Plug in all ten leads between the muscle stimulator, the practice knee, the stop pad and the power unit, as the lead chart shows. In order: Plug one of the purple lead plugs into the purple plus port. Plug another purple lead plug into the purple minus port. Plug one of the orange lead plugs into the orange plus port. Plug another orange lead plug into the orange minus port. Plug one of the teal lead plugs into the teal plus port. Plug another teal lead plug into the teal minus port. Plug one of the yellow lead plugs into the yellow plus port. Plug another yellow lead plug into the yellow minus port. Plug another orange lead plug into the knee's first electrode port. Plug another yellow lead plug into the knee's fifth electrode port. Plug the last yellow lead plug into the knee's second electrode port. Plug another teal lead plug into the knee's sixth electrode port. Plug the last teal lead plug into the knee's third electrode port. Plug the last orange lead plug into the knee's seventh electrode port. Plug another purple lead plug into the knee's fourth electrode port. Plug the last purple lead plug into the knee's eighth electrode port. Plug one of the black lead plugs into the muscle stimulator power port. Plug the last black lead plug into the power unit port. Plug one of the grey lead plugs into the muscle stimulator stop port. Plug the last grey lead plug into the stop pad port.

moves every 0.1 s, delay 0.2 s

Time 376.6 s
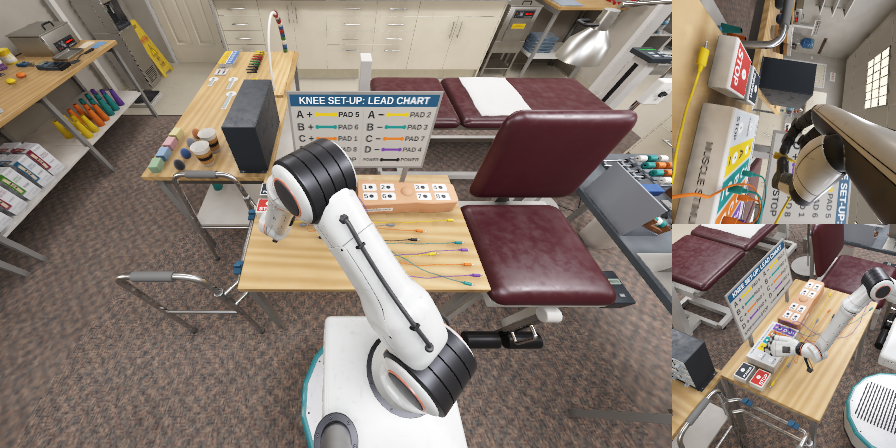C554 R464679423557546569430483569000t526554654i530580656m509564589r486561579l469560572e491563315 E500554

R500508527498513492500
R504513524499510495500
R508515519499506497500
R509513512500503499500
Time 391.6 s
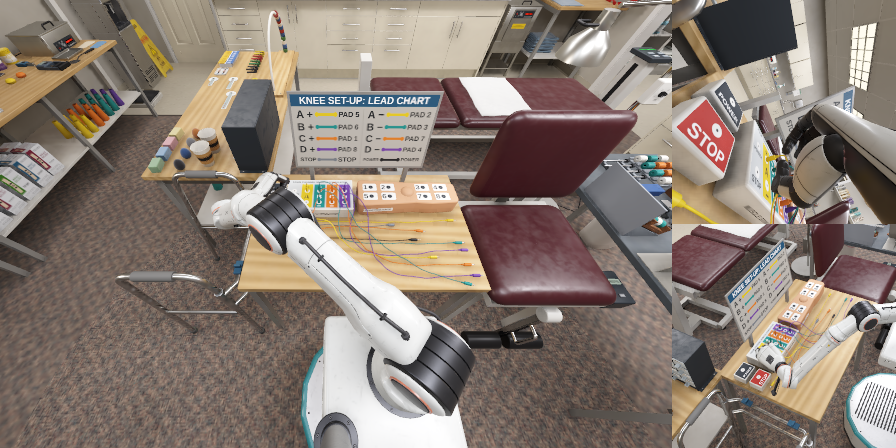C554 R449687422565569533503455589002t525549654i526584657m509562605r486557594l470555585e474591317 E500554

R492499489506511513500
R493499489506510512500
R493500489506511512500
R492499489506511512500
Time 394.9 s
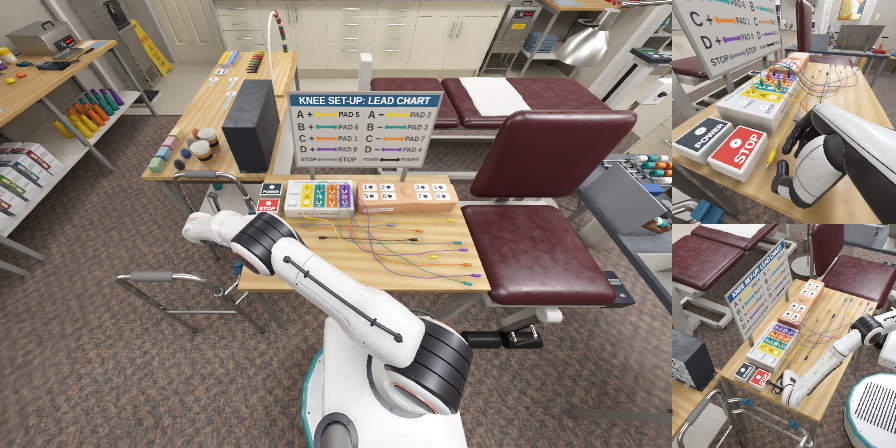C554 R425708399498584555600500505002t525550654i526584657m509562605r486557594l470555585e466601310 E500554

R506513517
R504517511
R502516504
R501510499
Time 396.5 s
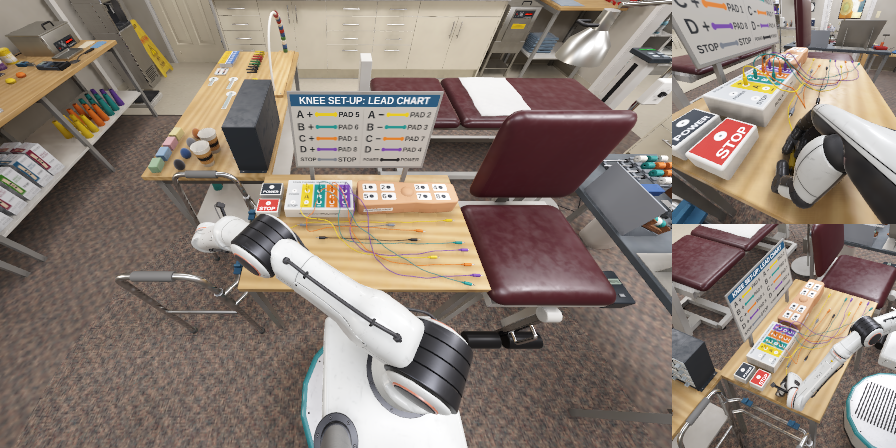C554 R429716396497584555600500505002t523549655i525584657m509562605r486557594l470555585e466601310 E500554

R505489499499483499500
R504491498500483499500
R504492498500483499500t501500500
R505493498499482499500
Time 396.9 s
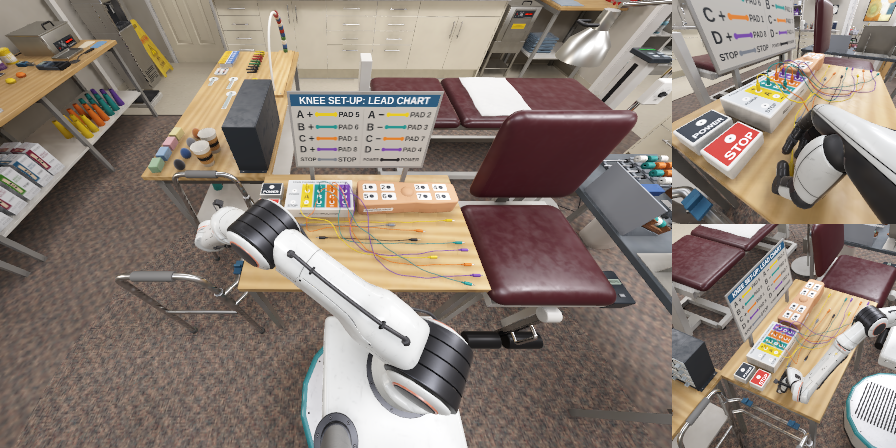C554 R429709396488585552597499523003t524549655i525584656m509562606r486557594l470555585e469588308 E500554

R506493498499482499500
R507494497499482499500
R506495497499482499500
R507496497500483499500
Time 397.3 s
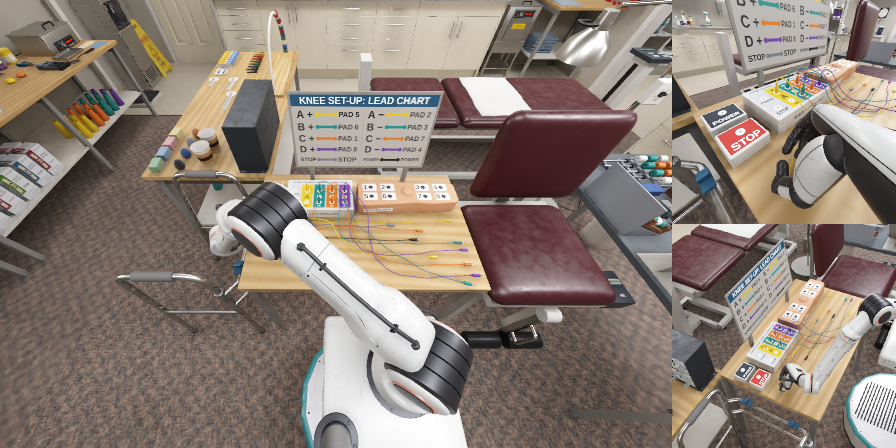C554 R430707395476585546587498549003t524549654i525584656m509562606r486557594l470555585e474577307 E500554

R507496497500483499500
R507497496499482500500
R507497497499482500500
R507498497499483499500
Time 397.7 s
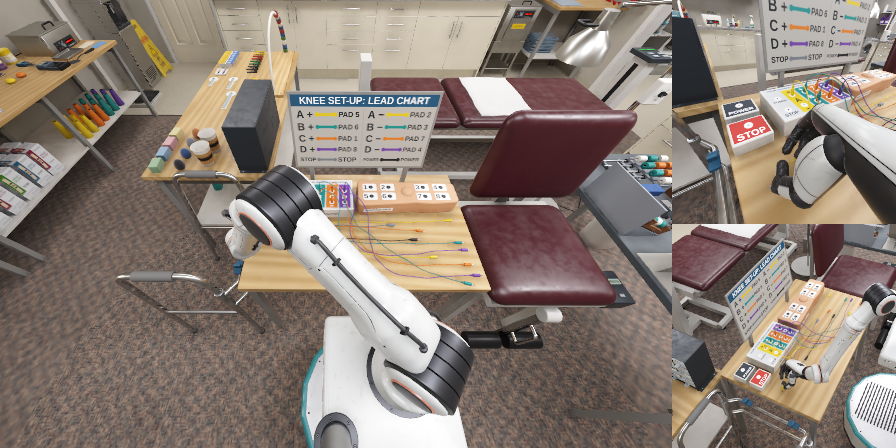C554 R431706394468586539573497568003t524549654i525584656m509562606r486557594l470555585e480568307 E500554

R506498497499484499500
R506499497499484500500
R506499497500485500500
R506499498500486500500
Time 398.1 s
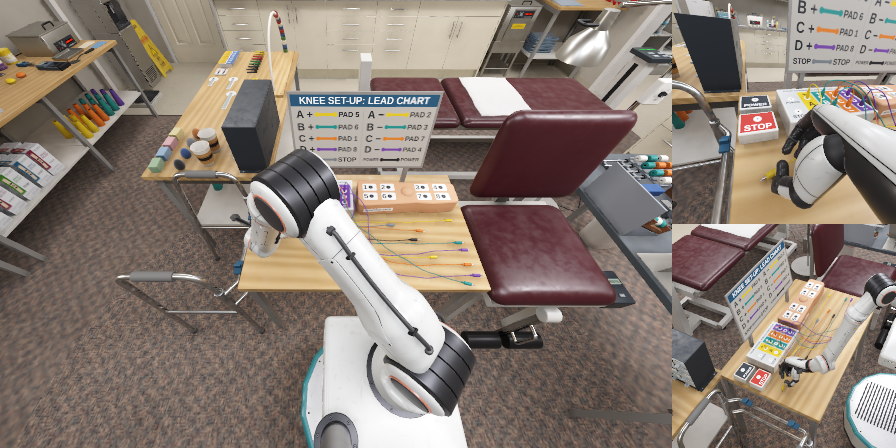C554 R434706392460588526550498587003t524549654i525584656m509562606r486557594l470555585e486563309 E500554

R505499499499486500500
R505500498499487500500
R504500498500487500500
R504500498500487500500
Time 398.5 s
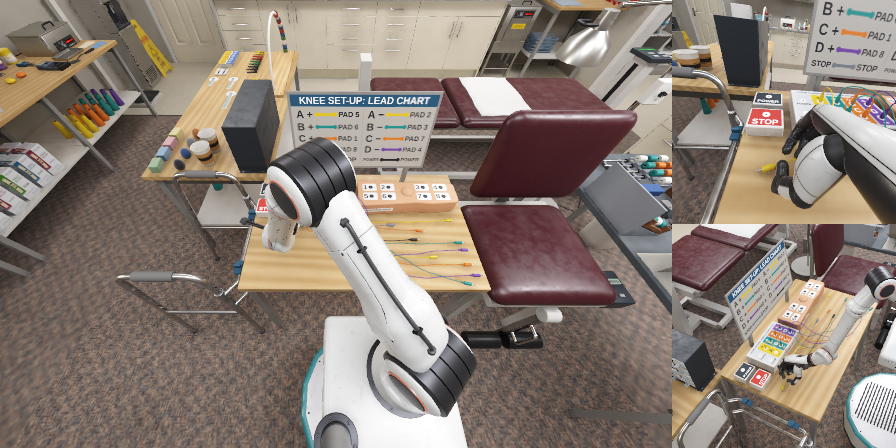C554 R435706390456588516531498595003t524549654i525584656m509562606r486557594l470555585e492561312 E500554

R504500499499488500500
R504501499499489500500
R504502499500492500500
R503503499500495501500
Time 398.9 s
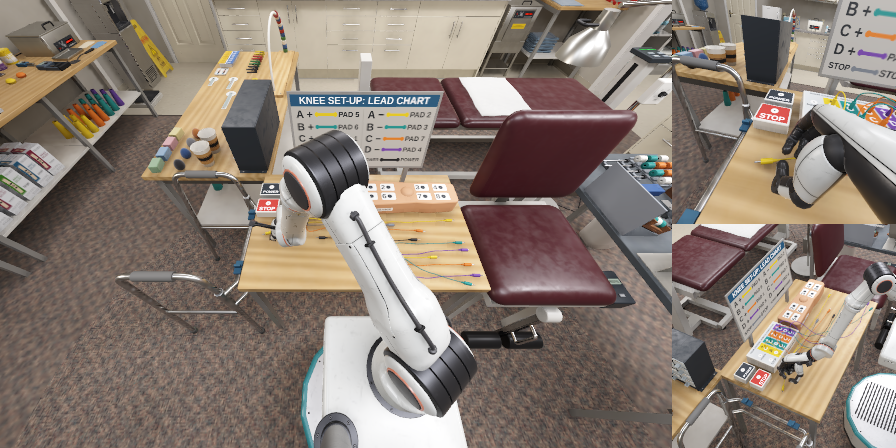C554 R437707389455589505510499599003t524549654i525584656m509562606r486557594l470555585e496560315 E500554

R502502499500497501500
hold
hold
hold
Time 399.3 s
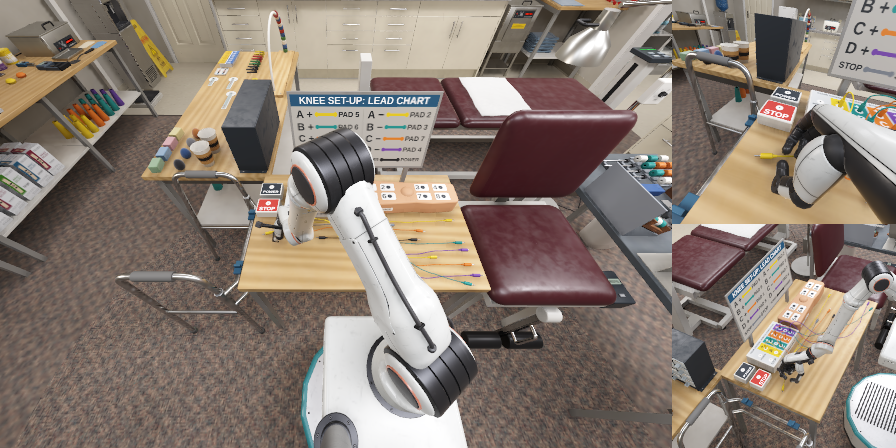C554 R438708388455589501501500600003t524549654i525584656m509562606r486557594l470555585e498561317 E500554

R495503502500498500500
R489507505500494500500
R487509506500489500500
R489508506500486500500
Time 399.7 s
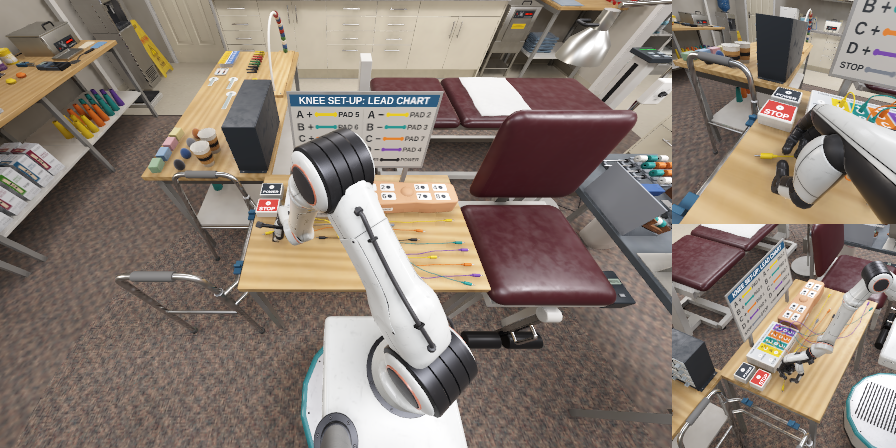C554 R437709389455589500499500600003t524549654i525584656m509562606r486557594l470555585e498562318 E500554

R491506505500485501500
R493505505500485501500
R494506503500488501500
R496508502500491500500
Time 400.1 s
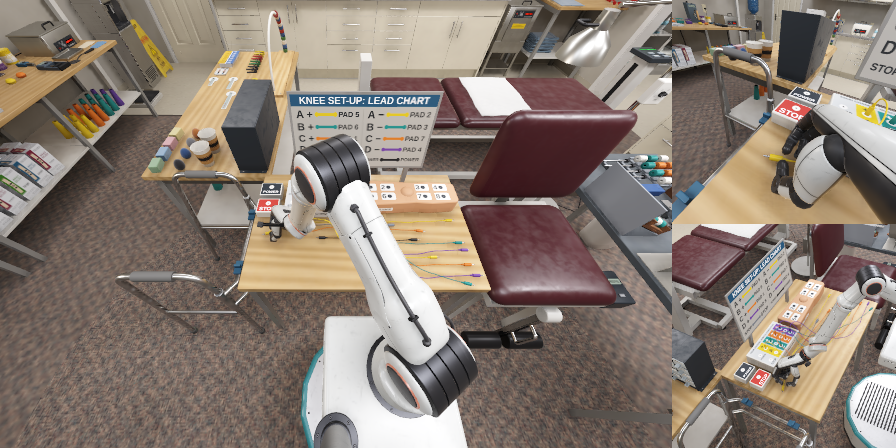C554 R431713391456589491480500598003t524549654i525584656m509562606r486557594l470555585e498567323 E500554

R498509501
R500508500
R502506499
Rt499500501i500500501
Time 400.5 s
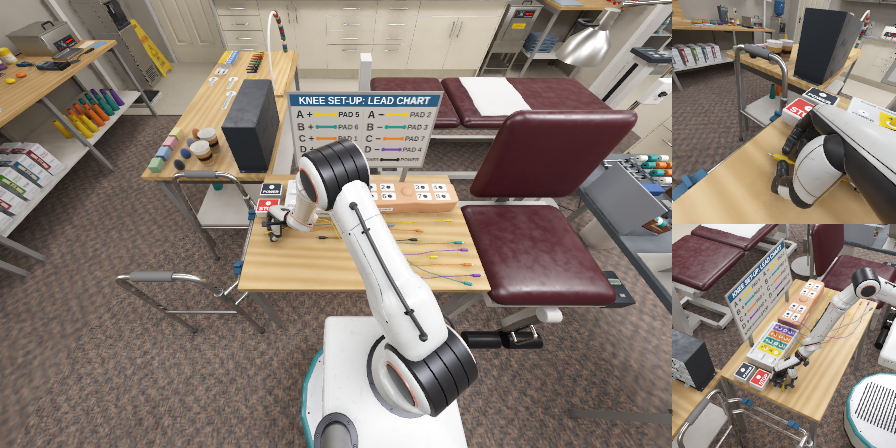C554 R429717391458589485467500594002t525549654i525584656m509562606r486557594l470555585e498572327 E500554

R501505499t499500500i500499500
Rt499503499i500497499m500500497r500500497l500501497
Rt499505499i500496499m500499495r500500496l501501496
Rr500500496
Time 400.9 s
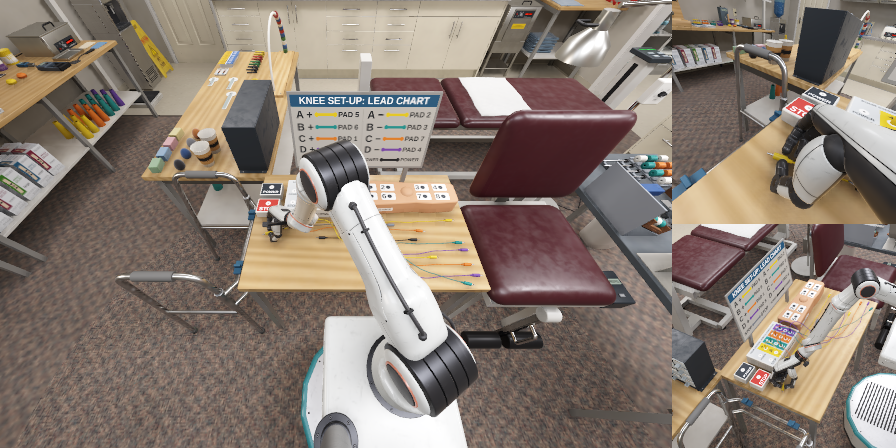C554 R429718392458589485467500594002t526549654i526583656m509562605r486557594l470555585e498573328 E500554

Rt499501501i500499501m500500495r500500496l501501496
Rt499501501m500500495r500500496
Ri500499500r500500496l500501497
Rm500500496r500501496l500501497
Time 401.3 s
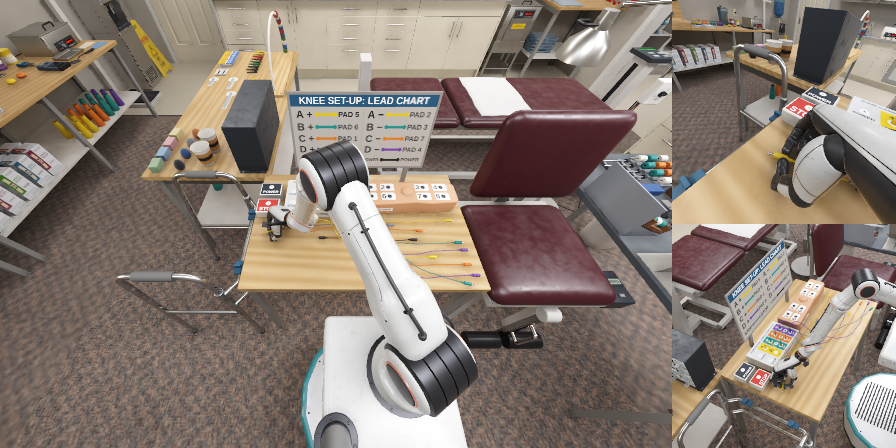C554 R429718392458589485467500594000t526552652i526581655m509561600r486557589l470556580e498573328 E500554

Rt498502500m500500496r500501496l500501497
R501503498t499503499i501497499m500501497
R501498498500500501500t500509497i502491496m500502499r499502498
R501490498501500501500t501516494i503485493m500502499
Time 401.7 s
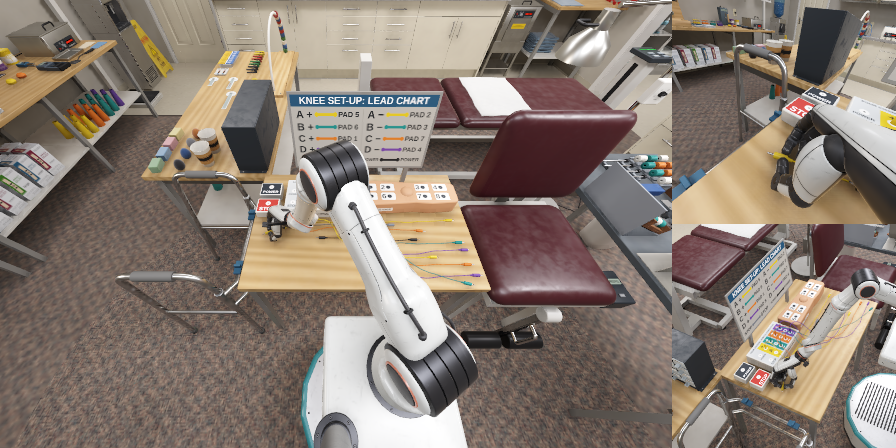C554 R429718392458589485467500594000t526552653i526581655m509561594r486558584l470558576e498573328 E500554

R502478499504499501500m500501498r499502498l500501498
R502471499507498501500t500512495i501489495m500501496r500501497l500501497
R502470500511497499500t500507497i500493497m500501496r500501496
R503472500514496498500t500509496i501491496r500502497l500501498
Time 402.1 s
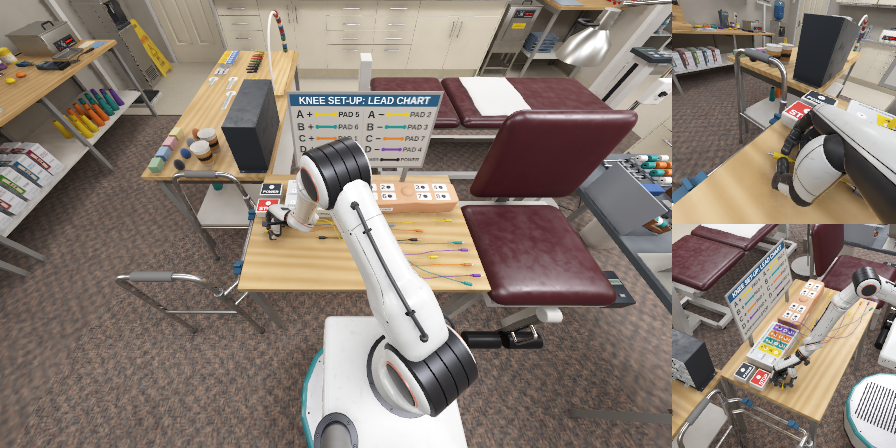C554 R429714391457589487466497594000t526554654i527580655m509563592r486560582l469558575e499570326 E500554

R503474500516496496500t501511495i502489495
R504477501516496495500t502513493i503488493r500501500
R504478502516497494500t502515492i503486492
R505480502516498493500t502517491i503484491
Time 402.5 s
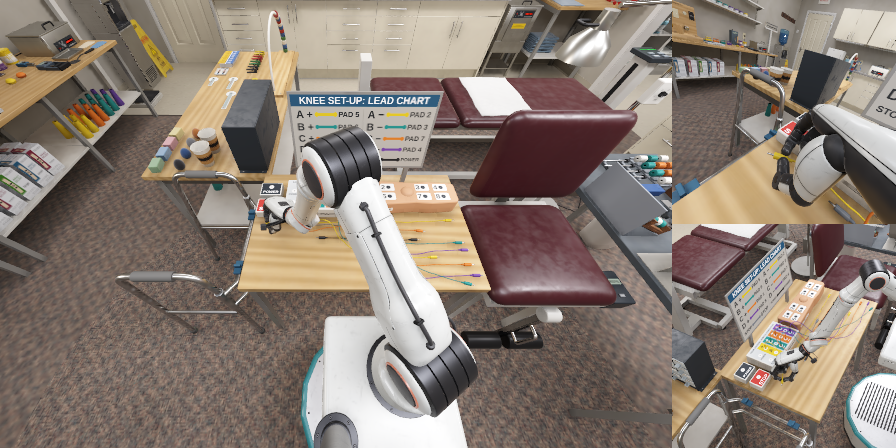C554 R430702393460592503461480590000t525554654i526579656m509564588r486561579l469560572e501561320 E500554

R506481503516499491500t502518490i502483490
R507482504516499490500t502519490i502482490
R508484505514500490500
R508485506514501489500
